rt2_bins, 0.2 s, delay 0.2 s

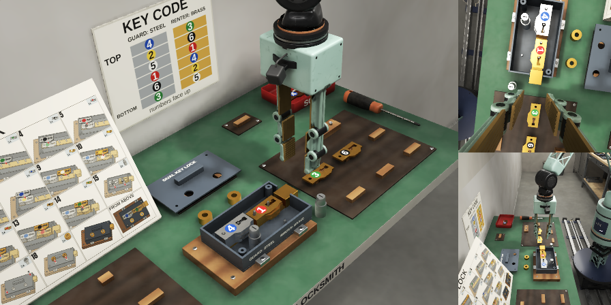R 767 35 112, 1 1 -100, 86 -52 1, 48. Base. Camera 619 887 750, 26 -77 -59, -96 -26 -8

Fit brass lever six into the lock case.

0 110 97 128 128 128 128 186 128 128 128
